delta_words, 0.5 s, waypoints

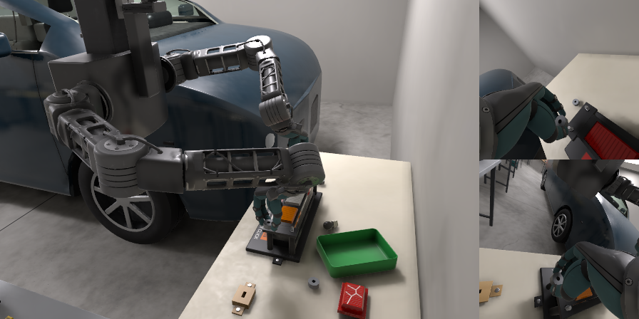R 44 532 696, 2 100 -1, -55 1 83, 18, tips 15 30 124, 24 64 125, 6 62 125, -10 42 56. L 159 526 1017, 0 100 0, -64 0 -77, 18, tips 15 -28 124, 24 -60 125, 6 -62 125, -10 -43 55. Base. Camera 1517, -3 45 89, 100 6 0

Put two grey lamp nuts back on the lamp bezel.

R right 3 down 9 away 35 ccw 14 close 14t502514496i498491497m500493497r500501500 L left 3 down 9 near 6 ccw 2 close 15t501485496i499505498m500508497r500500500 B500500500
